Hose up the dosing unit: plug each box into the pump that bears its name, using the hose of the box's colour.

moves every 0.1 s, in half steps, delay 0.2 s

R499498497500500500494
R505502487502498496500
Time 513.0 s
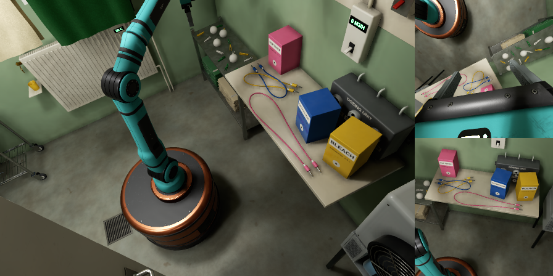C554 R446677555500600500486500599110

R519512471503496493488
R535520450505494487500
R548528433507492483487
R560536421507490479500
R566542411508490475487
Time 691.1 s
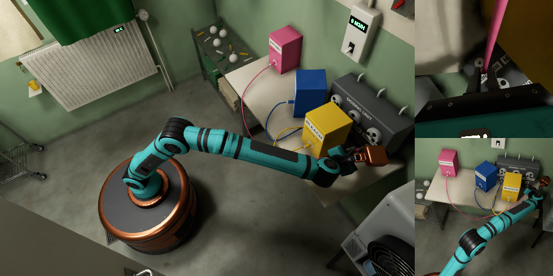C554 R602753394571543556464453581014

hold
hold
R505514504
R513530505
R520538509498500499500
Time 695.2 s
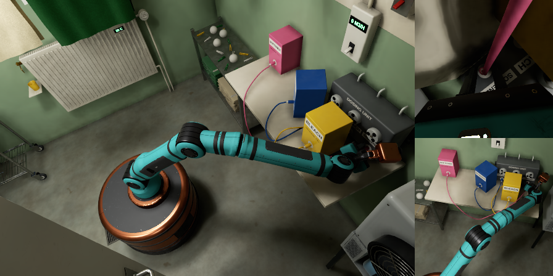C554 R616761399570543556464453581033

R457434469496500500500
R451422466493500501496
R446408464490498502500
R441398464488498502497
R438392467487498501500
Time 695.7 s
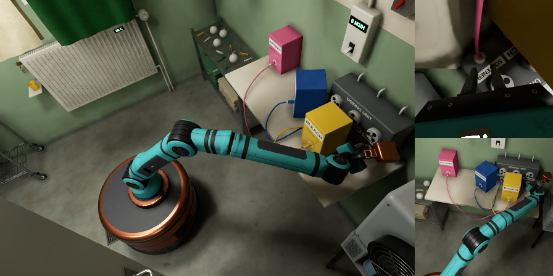C554 R609750393570545555464455582029

R433392478483498499495
R426394495477500497500
R423396508474502495496
R418398519470504494500
R421412538471504492496
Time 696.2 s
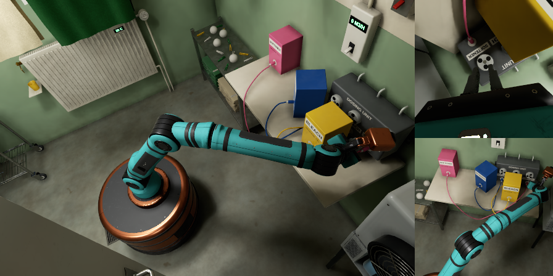C554 R595728388570551550463466586017

R423436563476502490500
R426458586479502489497
R429474600481502488500
R430480607481502488500
R432486608483502488500
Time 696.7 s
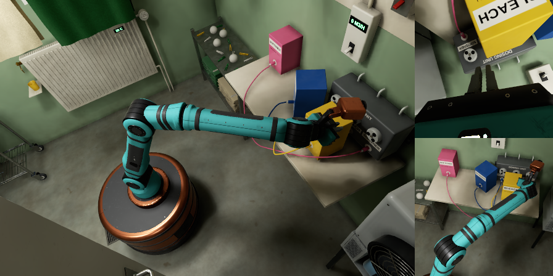C554 R578713400575554538463486592010

R440494605486502487497
R451508601490500487500
R463522593496500490500
R475532583500498489500
R484534567502498490500
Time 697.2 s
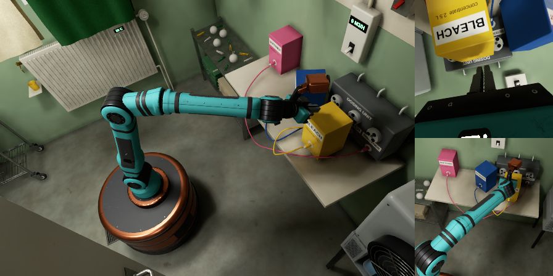C554 R565712422581550531464500593005

R490530554503498493500
R492520538502498494505
R494510524502498496505
R495504511501500498497
hold
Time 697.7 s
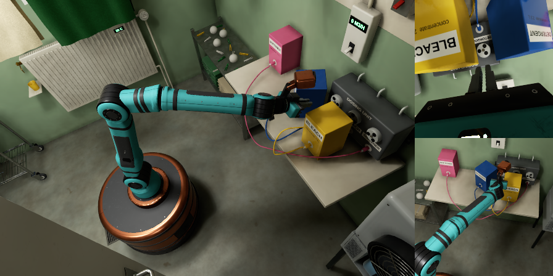C554 R563719435583545533463501593009

hold
hold
R497498501
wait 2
R503512503501498498500
R507526503502498496500
R513546505503498493500
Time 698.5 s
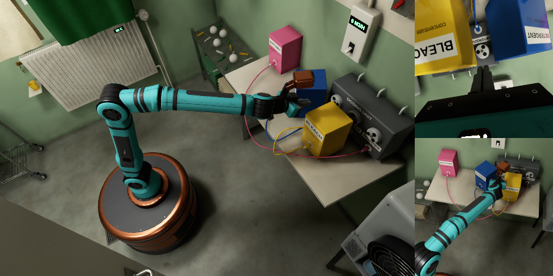C554 R562719436583544533463500593002

R516554504504498491500
R517560507504498491500
R519564506503498493500
R517558505503498493500
R516552503503500493500
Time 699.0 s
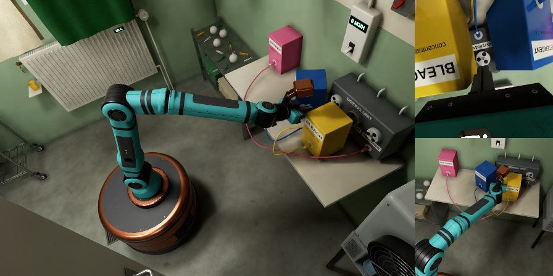C554 R566730437585539535462500592002

R514542502502500494500
R513534499502502496500
R512520488501510498500
R514508471501518498500
R518500458501522498500
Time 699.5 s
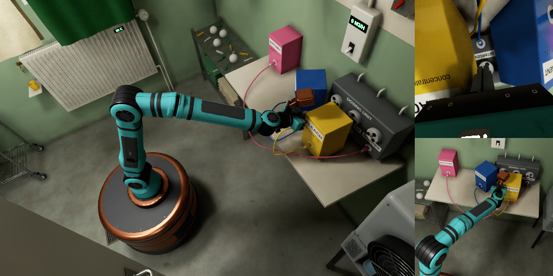C554 R570741437587535536462500592002

R521498446500522500500
R525498437500516500500
R528502434
R529506432
R531508426499504502500
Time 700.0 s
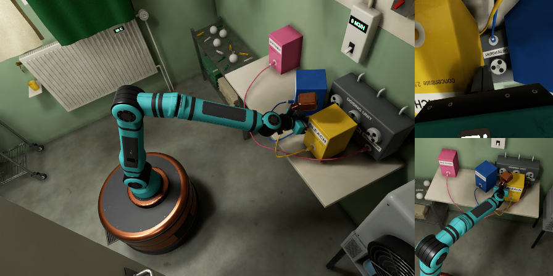C554 R573741429591533524474500597000

R531506428
R530510430
R528514440
R522514448
R508512466
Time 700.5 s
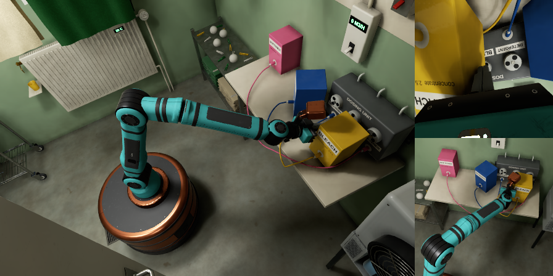C554 R578740418591533525474500596000

R487502486498506504500
R468476504498506506500
R458454512496506509500
R450438520496506509500
R452436521496506509500
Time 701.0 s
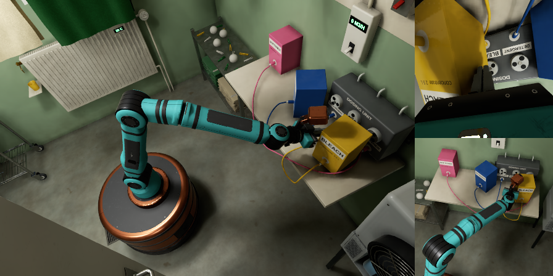C554 R576740413590536523476499597001

R457448519496504509500
R467458516497504507500
R478472510498502506500
R486482507
hold
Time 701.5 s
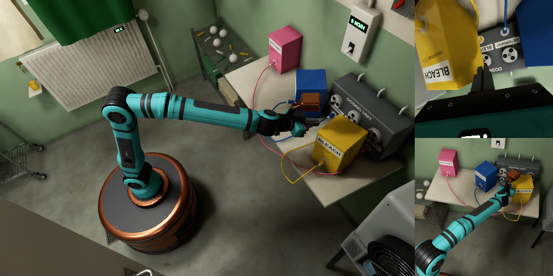C554 R568729417588543519479500598002

R495494502
hold
hold
hold
R503514503500502504500
R509532504498506510500
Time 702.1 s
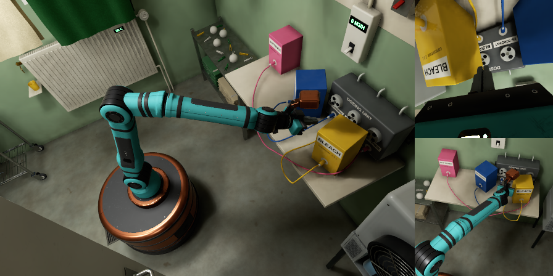C554 R566728418588543519479500598002

R516552504498508514500
R519562506497510516500
R520568504497510518500
R519572502497510516500
R517566496497508512500
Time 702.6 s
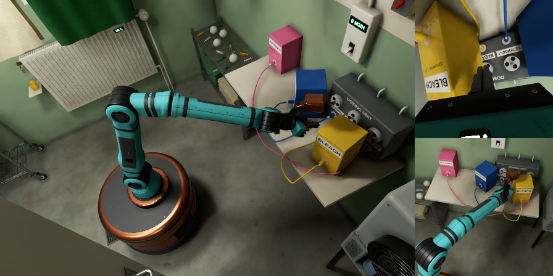C554 R569737419585551514484499599002

R511558494
R508548492498502504500
R506536492
R507522488
R510510482
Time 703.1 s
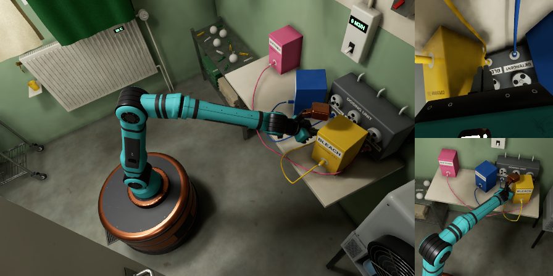C554 R573751417581557510488500599002

R511502479
R513498479
R513496479
R514496478
R513496479
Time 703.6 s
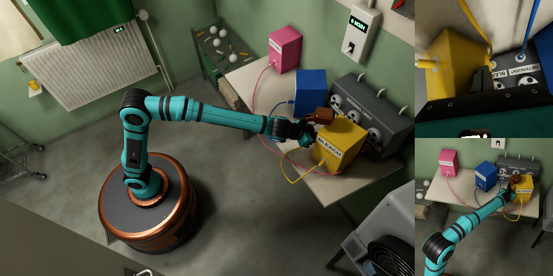C554 R575754414581558510488500599001

R508496486
R497496501
R487494516
R475482528500504500500
R465468537498504504500
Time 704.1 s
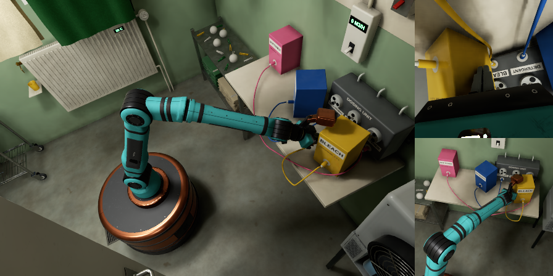C554 R576753413581558510488500599002

R458454537499504508500
R461448531498504510500
R466450524498504510500
R471456518499504508500
R480472511
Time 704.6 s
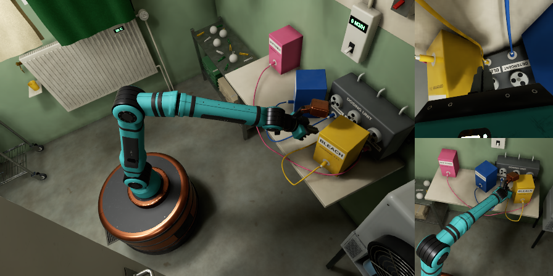C554 R569746419578562508490500600002

hold
hold
hold
R485492520501504503500
R470486539500506504500
R454480561499510506500
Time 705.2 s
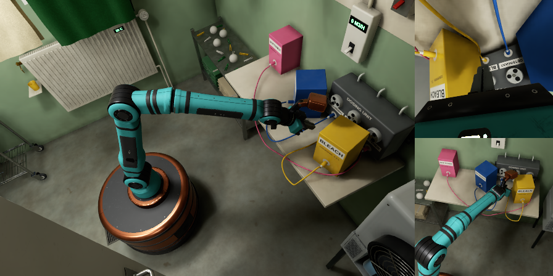C554 R566742421577564506492500600002

R445478572499512506500
R437474586499516508500
R431472596501516509500
R429472605501518509500
R432472608501518507500
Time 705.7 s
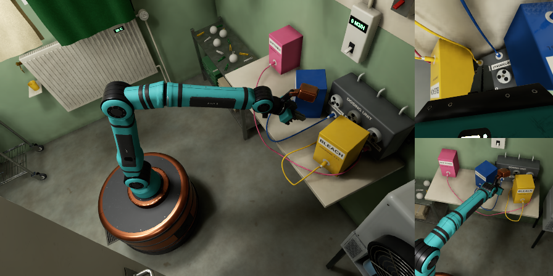C554 R557739434574567501499500600002

R444478615499518502500
R459484622499518497500
R476494627497516492500
R489498628498516488500
R502502629498514484500
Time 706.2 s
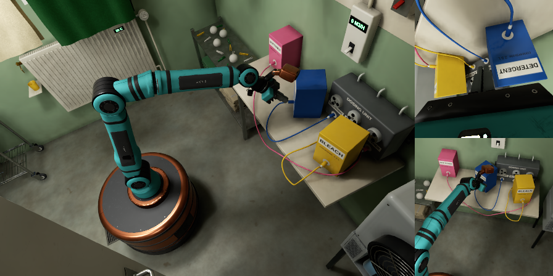C554 R544734458571570491513500599002

R512506625497514481500
R532514609496510479500
R548522590495508476500
R558526568496504474500
R558524553495502476500
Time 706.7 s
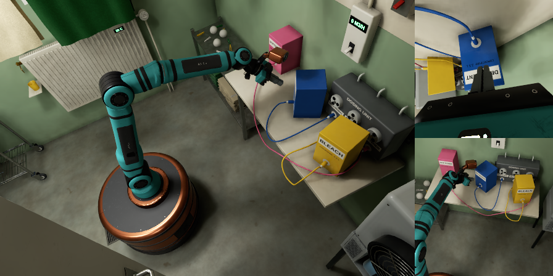C554 R545735486577561481524501597002

R549518538495502481500
R538514527496500485500
R526510515498500490500
R515504506
R506500502
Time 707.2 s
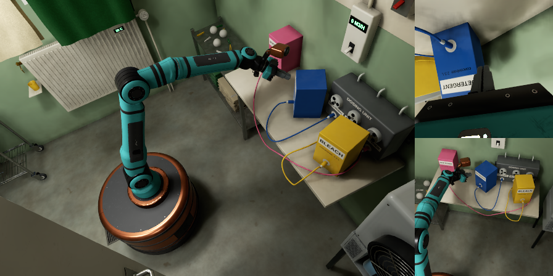C554 R557741498585547476526501596002

R500496500501500498500
hold
hold
hold
hold
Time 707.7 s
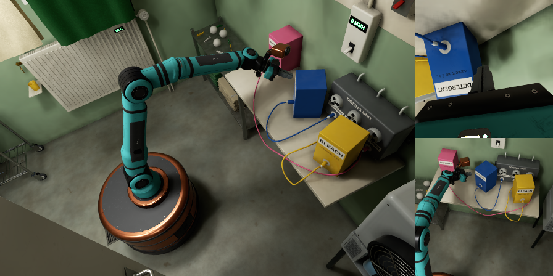C554 R559741499586545476526500596002

R499498497
R500498496
hold
R498496495
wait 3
R513510495499498493500
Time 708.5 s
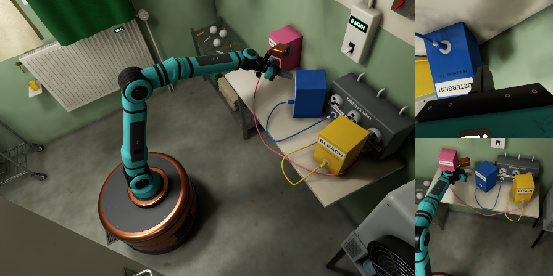C554 R559741499586545476526500596002

R530522491497496486500
R550536484493494480500
R560542482494492478500
R564538482494494478500
R562528481497494481500
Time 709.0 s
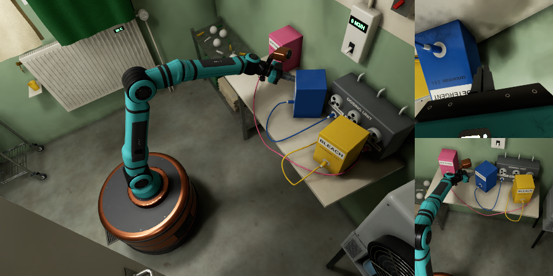C554 R565746497590537477524500597002

R555518482497496486500
R545510482
R524504473500506496500
R507498459501512498500
R493496445501516498500
